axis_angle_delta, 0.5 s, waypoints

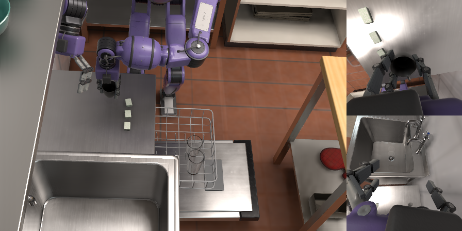R 796 -317 1186, 69 -15 -71, -21 -98 0, 128. L 508 -205 802, 1 0 -100, 0 -100 0, 52. Camera 1639 -63 2314, -56 7 -83, 1 100 8

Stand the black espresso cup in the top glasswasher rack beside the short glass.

right position: 0.0 0.0 0.0; rotation: -0.78 0.09 -0.62 0.1
left position: -1.3 18.9 0.1; rotation: 0.47 0.87 0.12 0.4; gripper: 4.2
